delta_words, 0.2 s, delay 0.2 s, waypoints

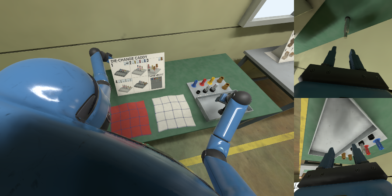R 516 626 365, 28 86 42, -84 1 54, 56. L -286 629 779, 35 77 53, -84 0 55, 43. Base. Camera 760, 0 84 54, 100 0 0

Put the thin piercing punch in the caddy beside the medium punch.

R right 0 L down 9 near 1 tipaway 0 B500500500
